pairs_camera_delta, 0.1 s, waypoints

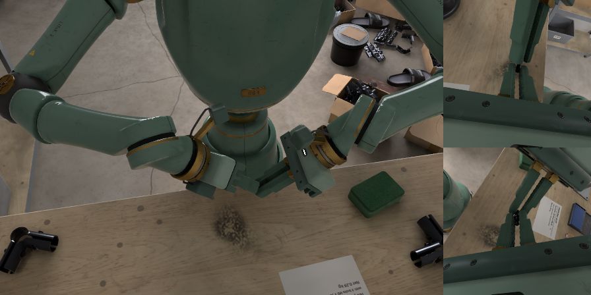R 46 64 720, 70 34 63, 62 17 -77, 9. L 72 70 735, -74 52 44, -17 -77 61, 8. Camera 759, -1 -61 -79

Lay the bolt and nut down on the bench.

R: position x=+0 y=+0 z=+0 rotation rx=+29.5 ry=+14.2 rz=+26.6 grip=-9 | L: position x=+0 y=+0 z=-1 grip=-8
